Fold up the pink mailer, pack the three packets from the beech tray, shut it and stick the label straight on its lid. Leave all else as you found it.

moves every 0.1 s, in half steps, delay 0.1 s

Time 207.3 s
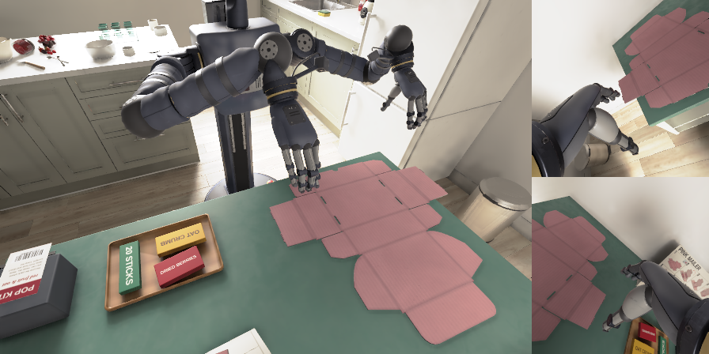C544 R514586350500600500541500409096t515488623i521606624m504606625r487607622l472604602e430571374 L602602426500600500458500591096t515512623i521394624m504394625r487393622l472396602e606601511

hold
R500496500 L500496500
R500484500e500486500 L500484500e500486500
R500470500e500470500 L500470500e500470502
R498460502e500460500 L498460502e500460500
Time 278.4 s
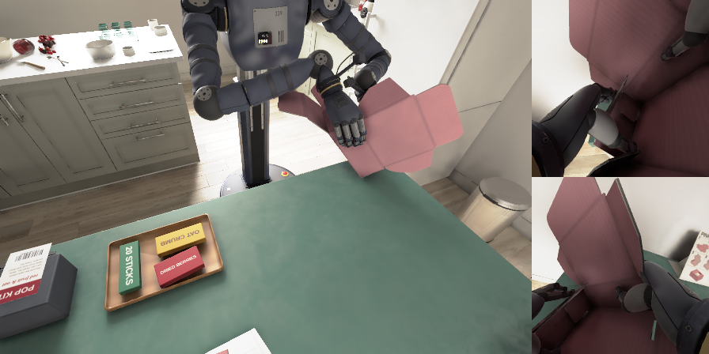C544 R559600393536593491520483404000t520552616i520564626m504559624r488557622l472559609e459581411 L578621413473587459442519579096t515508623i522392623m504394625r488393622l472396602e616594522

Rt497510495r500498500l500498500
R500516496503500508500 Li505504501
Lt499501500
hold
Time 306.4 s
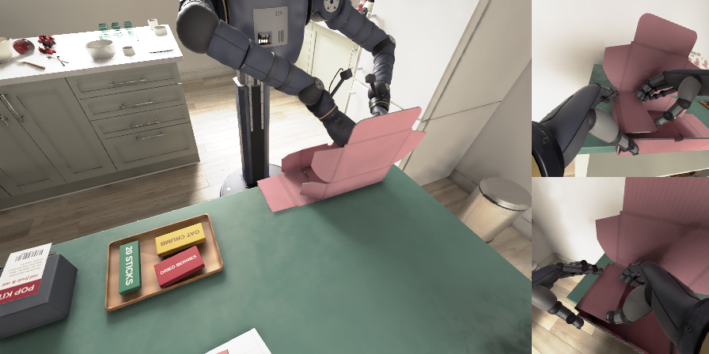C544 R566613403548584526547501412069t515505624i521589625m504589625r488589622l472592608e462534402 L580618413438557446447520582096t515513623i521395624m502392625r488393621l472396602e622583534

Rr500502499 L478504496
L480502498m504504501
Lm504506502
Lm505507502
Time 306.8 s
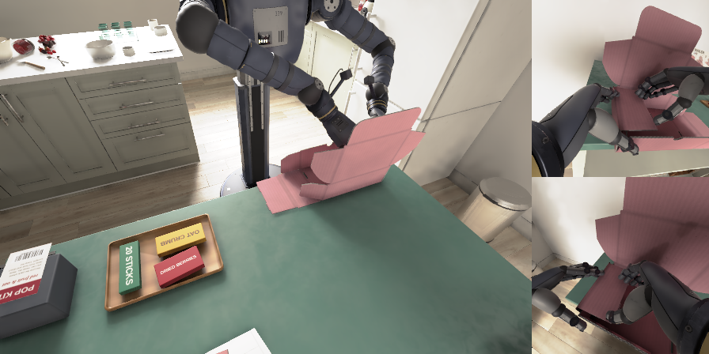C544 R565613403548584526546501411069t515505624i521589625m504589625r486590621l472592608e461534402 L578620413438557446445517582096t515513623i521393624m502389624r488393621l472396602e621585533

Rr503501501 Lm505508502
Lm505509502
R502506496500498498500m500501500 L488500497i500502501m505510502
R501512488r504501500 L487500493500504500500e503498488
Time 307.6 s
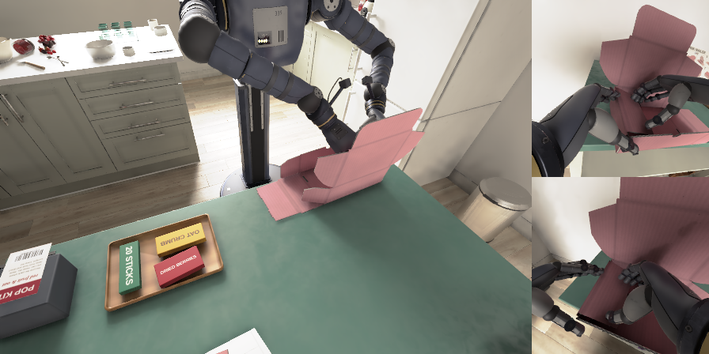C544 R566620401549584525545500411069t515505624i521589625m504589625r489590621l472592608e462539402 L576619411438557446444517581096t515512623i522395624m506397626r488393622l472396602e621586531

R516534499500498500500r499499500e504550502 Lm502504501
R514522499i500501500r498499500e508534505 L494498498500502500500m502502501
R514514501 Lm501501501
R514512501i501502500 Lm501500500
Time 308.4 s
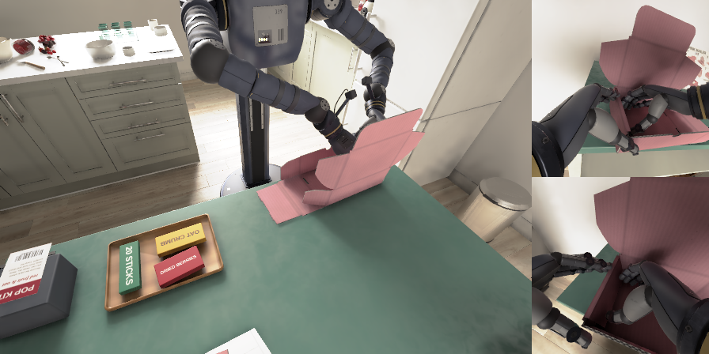C544 R572626401549584524545500411070t515505624i519590625m504590626r488590621l472592608e465552403 L576619410439557445444517581096t515513623i521395624m504394625r488393622l472396602e620586530

R523502514i503500501 L486502497
R525502516 L484502497m502504501
R523502516i506497501 L482502495m503507502
Ri506498501 L482502495
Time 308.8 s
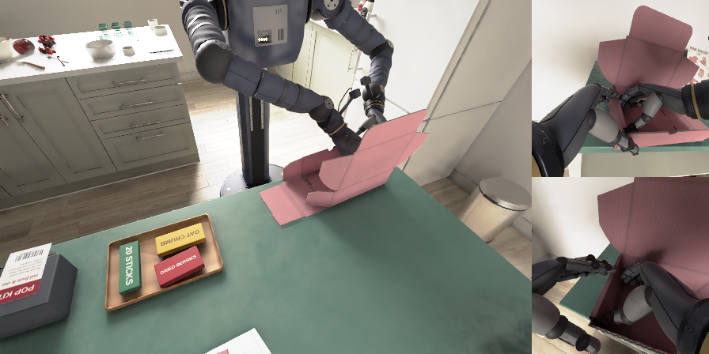C544 R575626402549584523544499410071t515505624i517593625m504590626r488590621l472592608e468552404 L576619410440557444443518580096t515513623i521395624m501388624r488393622l472396602e619587531

R511504511t500504500i504497501m500499500 Lm505510503
Rt501509500i503494501m500498499 Lm506511503
Rt500499500i502496501m500500499 L484502497m506513503
Ri504495500 Lm506514503
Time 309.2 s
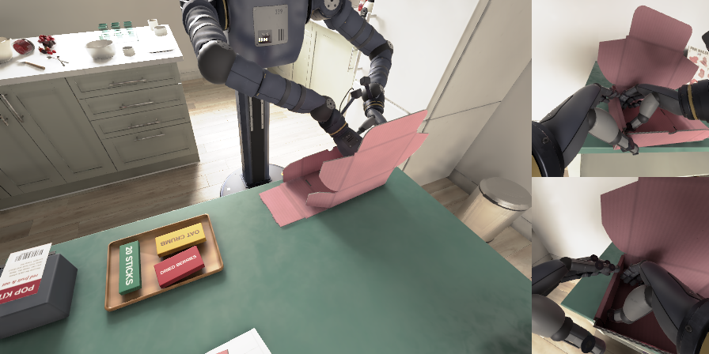C544 R576626402549584523544500410066t515510625i517593625m504588625r488590621l472592608e469553404 L575619410440557444442518580096t515512623i521394624m501388624r488393622l472396602e619588530

Rt501494499i505494500m500501500 Li500499500m507515503
Rt501495500 Lm507515503
R507500515502496498500i506494501 L482502503m506515502
R504500520502498498500i506494501 L481502509500512502500m506515502
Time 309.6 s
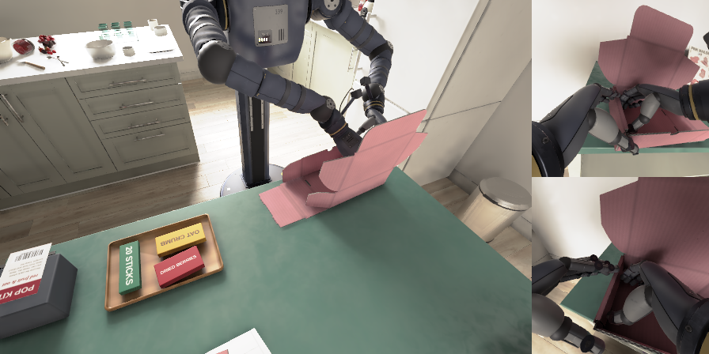C544 R576626402549584523544500410071t514504624i517591624m504589625r488590621l472592608e469553404 L576619410441558444442518580096t515512623i521395624m503391625r488393622l472396602e619588530

R504500526502500498500t503499500i507495501 L481502513500514502500
R503500532500502500500i505495501 L481500517500516502500m506514502
R505500535502504498500t505501500i506495501 L478500520500518504500
R505500535502504498500t507502500i506495501 L478502520500518504500i500498499m506512503
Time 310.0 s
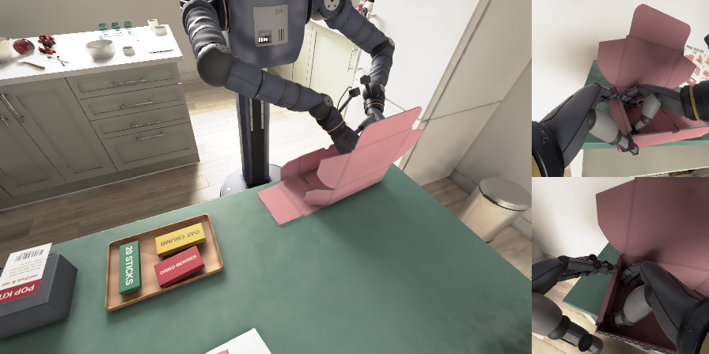C544 R574627405549584521539500408073t511501624i519589625m504589625r488590621l472592608e468554404 L575619413438558447446518582096t515512623i521395625m503395625r488393622l472396602e620585532

R503500532502502498500 L477502518500516502500m506511503
R506498529500500498500t509503501 L475500514500516502500
R508500523 L475502508502514494500i500497499m506510502
R511502517502498498500t510503501 L476504502507510483500
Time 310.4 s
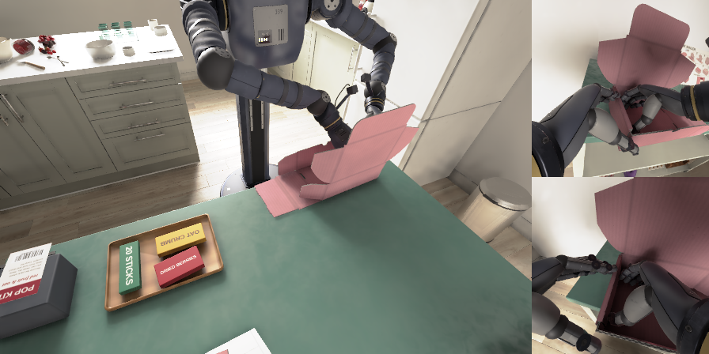C544 R573627408550585518535499406071t512503624i521590625m504589625r488590621l472592608e468556404 L575619417436558450450518585096t515513623i521396625m503395625r488393622l472396602e622582535

R513506513i505494501 L476506500510510475500m507510502
R513508513t510503501 L476510498512510473500m506510502
R511510513502494498500e510502503 L474512498512510475500m506510502
R513512513 L474514498514510477500
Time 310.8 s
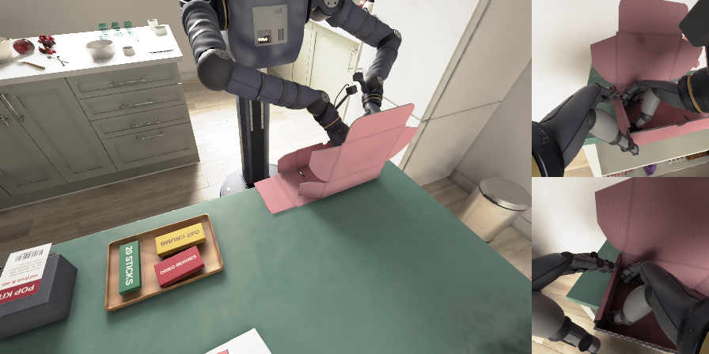C544 R572627409551584518534499406071t514504624i522590626m504589625r488590621l472592608e468557405 L574620417450573454453521586096t515513623i522392623m504394625r488393622l472396602e624578531

R511512511t508503500 L476520498511512485500
R509510511i504494500 L478524496506512494500i499504501
R507508511i503494500 L478530496i499505502
R507506509 L480532496i498507502
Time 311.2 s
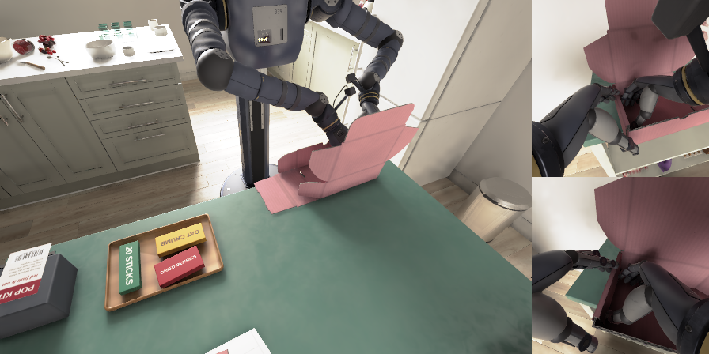C544 R572628409551584518535499406069t516505624i523590626m504589625r488590621l472592608e467558404 L574621417459580457456524587096t515512623i522388622m504394625r488393622l472396602e625578528

R506506506t506501500 L480536496i497509503
R504506506i502493500 L478538496i496512504m507508502
Rt505500500i501493500 L478542498i495514505
Rt504498500 L480544498i494517506
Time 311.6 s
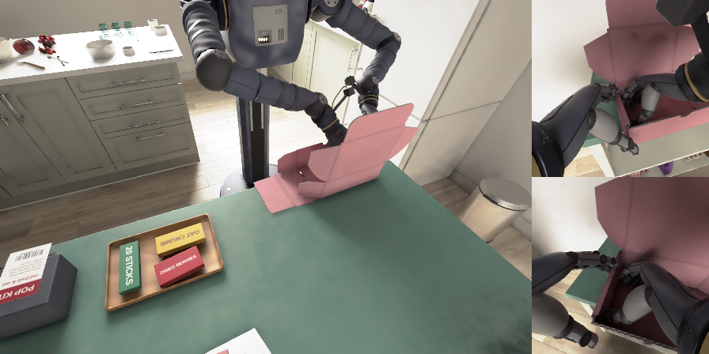C544 R571629409551584519535499406066t518507624i523588625m504589625r488590621l472592608e467558404 L574623417459579455457527586096t515512623i525384620m504396626r488393622l472396602e624580528

Rt503498500 L480542498i493520507m507507502
Rt503497500i500495500 Li492524509
Rt502496500 L478538496i491527509m506505501
Ri500496501 Li491529509
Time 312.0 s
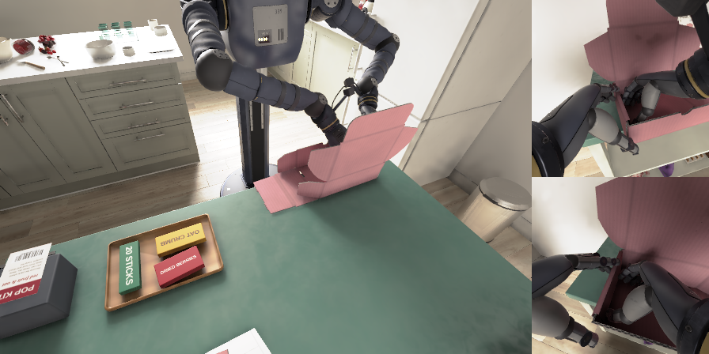C544 R571629409551584519536499407066t517507624i522587625m504589625r488590621l472592608e467558404 L574624417459578454457528586096t515512623i527383619m504396626r488393622l472396602e623581529

Rt502495500i501497501 Li490531509m507504501
Li490532509m507503501
Rt502496500i501498500 Lm507502501
Rt501497500 Li489531508
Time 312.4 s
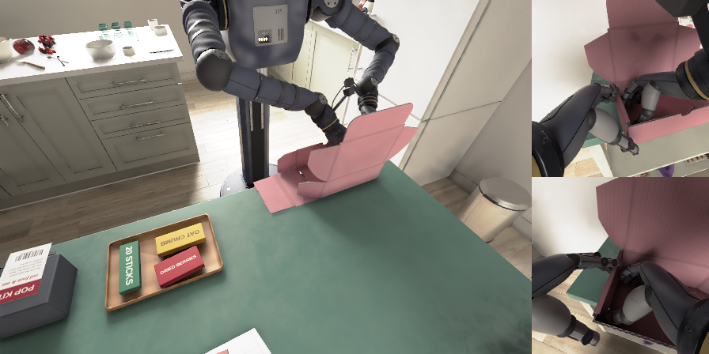C544 R572629410551584519535499407069t517504624i521587626m504589625r488590621l472592608e467558404 L574623417459578453457529586096t515512623i527385620m503397626r488393622l472396602e623581529

Ri501498500 Li489531508m508500500
R502508500i501499500 Li488532508m508499500
R496520498 Lm508498500
R492526495t501499500 L482532499i488532508m509498500e510482475
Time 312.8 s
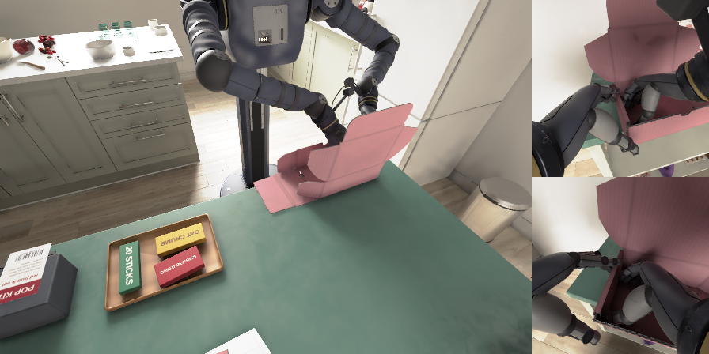C544 R571630410551584519536499407071t516502624i521588625m504589625r488590621l472592608e467558404 L574623417459578453457529586096t515512623i526385620m503397626r488393622l472396602e623581529

R494520496t500501500i502499500 L494512498i488532508m509498499e518466477
Rt499501500i501500500r498500501 L502484502i487532508m509498499
Rt498502500 L503450514i488530506m508497499
R494506496t498505500i499496500m500495500r497495501l500494501 L497436518514508499500t500495502i498511503m501503500r500505500l500503502
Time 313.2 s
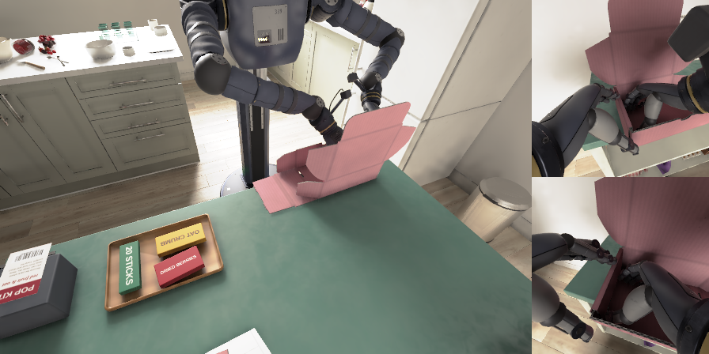C544 R571631409551584518536498407070t517503624i522587625m504589625r490589621l472592608e465560405 L575619417457580458458524588096t515512623i516404627m508395625r488393622l472396602e626576528

R483482493t499505500i499497500e481474490 L490446497515516491500t500490502i506489498m495502500
R467460481504496500500t500511500i499495500m500489500r498489500l500494500e469458486 L486468479519524483500t500483504i507487499m494503501
R454450466498486500500t500510500i500495500m500495500r499495500l500495500e445444482 L482476471520526481500t500498501i504488498m496500500
R443454457494478502500t500504500i500497500r500498500l500498500e437442485 L480478472518528481500t500494501i502496499m499503500r499503500l500503502
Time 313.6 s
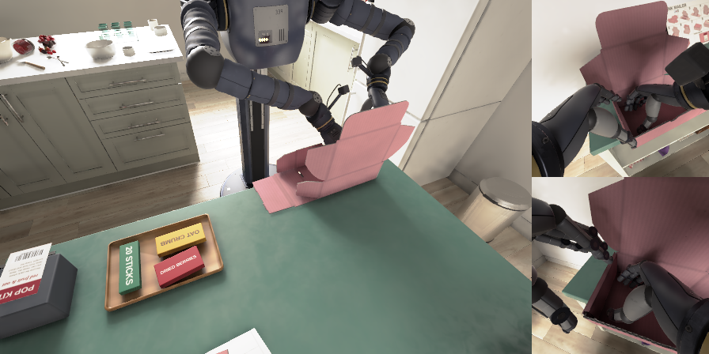C544 R566625407550584520539499408055t515512625i521582625m504581625r488581621l473584609e462555403 L573609417460587473472516595084t516500626i520404627m505397626r488398622l472399604e629567523

R437456457492478501500t500503500i500497500m500499500e431436489 L480484476512528481500t499503498i501499499m500504500r499506500
R429462462494482502500t500498500i499500500m500500501 L482494478508528481500t499496499i501506499m500511500r500505500l500505502
R416472469496490502500i500501500 L485502481504530480500t500502498r500505500l500505502
R404478474496496502500t500494500i500505500m500505500r500505500l500503500 L486506479501532482500t500499499i500504498m500504499r500505500
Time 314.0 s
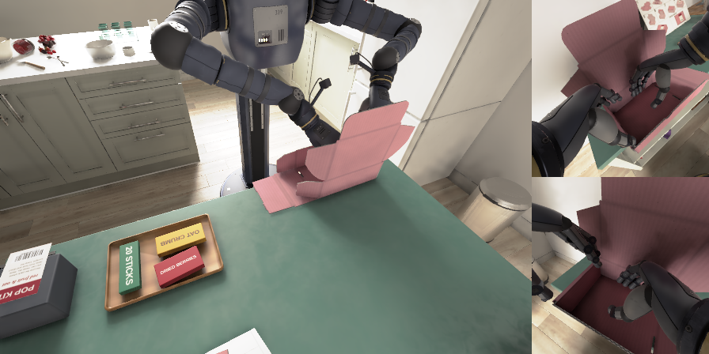C544 R551616398546586523552494415050t515514625i521579625m504580626r488580621l472583609e446542400 L569607412469594488495511599077t515499625i521407627m504405626r487404621l473405607e629564510

R396486476e403474514 L484510479501530482500t500498500i500500499m500502500
R396490474498498502500r500503500l500503500e406474521 L483508481499530482500t500491501i500502500m500503500
R398496472e414474525 L485508483499532482500t500498500i500501500m500501500r500501500l499498499
R402502472498498504500t500496500i500504500m500503500r500503500l501501500e424472528 L485508481500530480500t500494500i500504500m500501500
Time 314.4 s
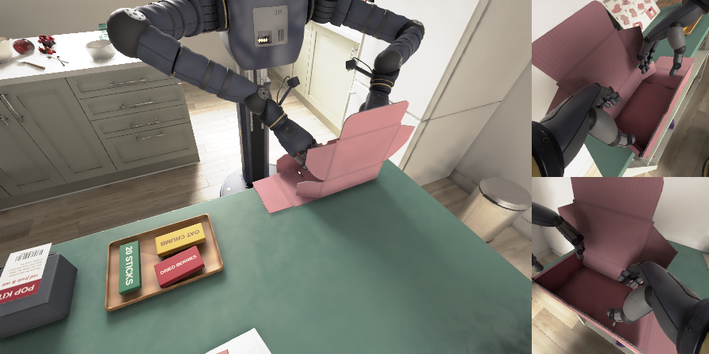C544 R528613392545587521553493416060t515509625i521584626m504585625r488585621l472587609e425537403 L566609408481598495521509597070t515494625i521410626m504410625r487408621l473410609e627563501

R402506470498496504500t500497500e431472531 L485510481500530480500t500503500i500499500m500499500
R407516463498496506500 L485510481501530482500t500503500
R418532449498496506500l500501500 L485508481501530482500i500498500
R440538449498496506500 L487506485499526484500
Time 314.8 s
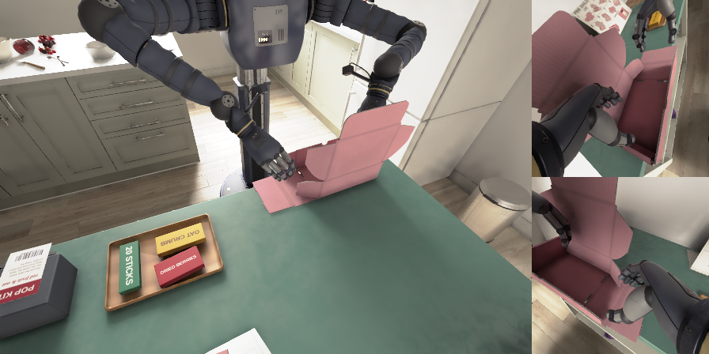C544 R507616384542589520556493417066t515506625i521588626m504587625r488588621l473588609e409531409 L563611404494600499544503590072t515496625i521409626m504409625r487408621l473411609e624562492

R472524472l500501500 L495504492501514492500
R494506494l500502500
hold
hold
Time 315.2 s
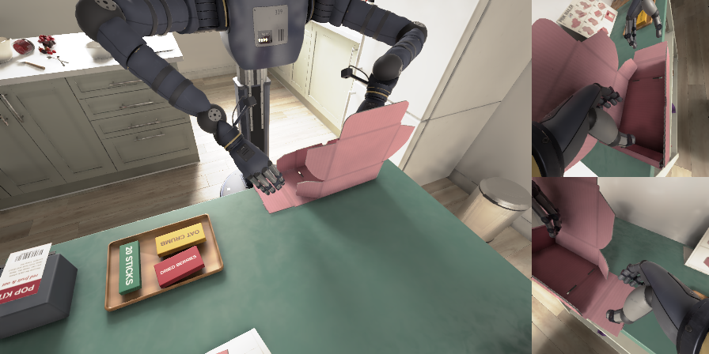C544 R501620378540589520557493418066t515506625i521588626m504587625r488588621l473590609e407531410 L563612402500600500552500585072t515497625i521409626m504409625r487408621l473411609e622562487

hold
hold
R500500502 L500500502
R498498504 L500498504
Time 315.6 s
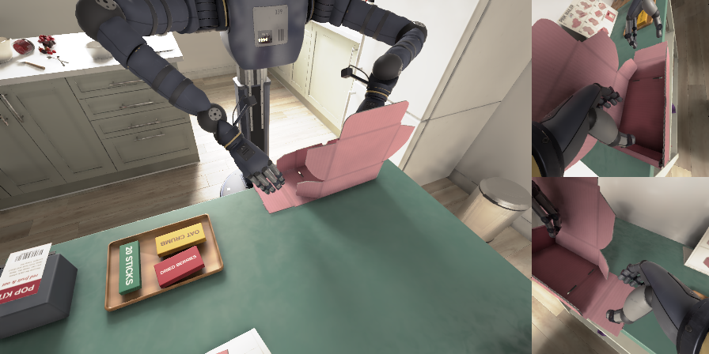C544 R501620378540589520557493418066t515506625i521588626m504587625r488588621l473589609e407531410 L562612402500600500552500585072t515497625i521409626m504409625r487408621l473411609e622562487

hold
hold
hold
R500500498
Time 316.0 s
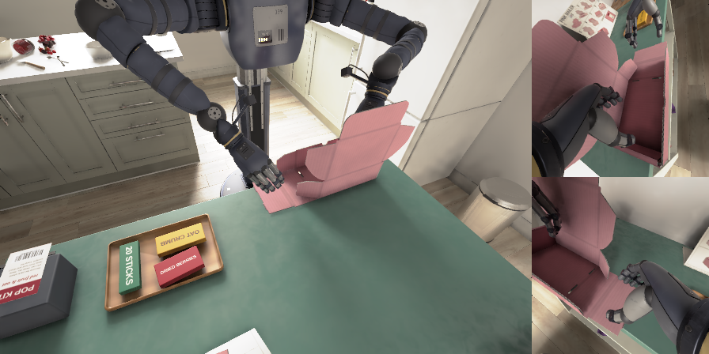C544 R500620379540590520557493418066t515506625i521588626m504587625r488588621l473589609e407531410 L562611403500600500552500586072t515497625i521409626m504409625r487408621l473411609e622562488

hold
Re490514503
hold
Re483522507
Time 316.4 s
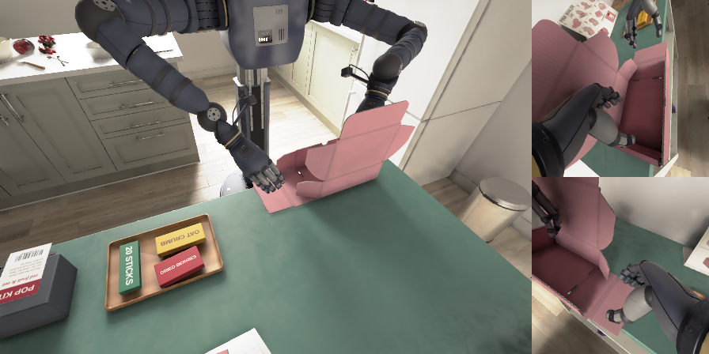C544 R501620379540590520557493418066t515506625i521588626m504587625r488588621l473589609e406532411 L563611402500600500552501586072t515497625i521409626m504409625r487408621l473411609e622562488

Re477530510
Re481530509
Re479532510
Re479536510 L500500500
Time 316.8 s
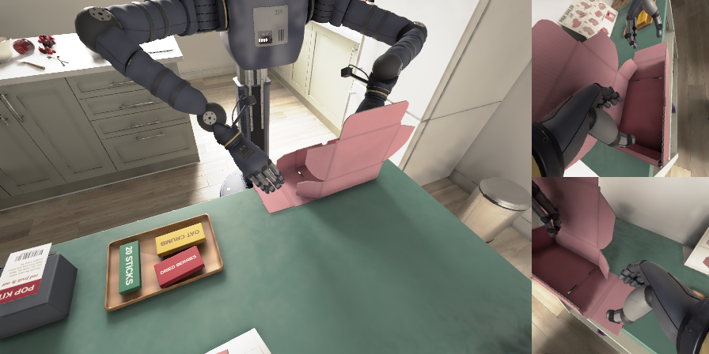C544 R501620379540590520557493418066t515506625i521588626m504587625r488588621l473589609e403538412 L562611402500600500552500585072t515497625i521409626m504409625r487408621l473411609e622562488

Re481540513 Le500498500
R500500500e481544515
Re483544515
Re483544517
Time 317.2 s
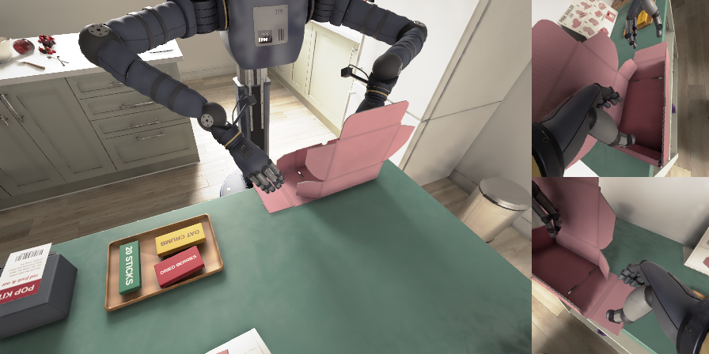C544 R500620379540590520557493418066t515506625i521588626m504587625r488588621l473589609e398547415 L562611402500600500552500585072t515497625i521409626m504409625r487408621l473411609e622561488

Re489546515
Re489546517
Re491546517
Re495546518
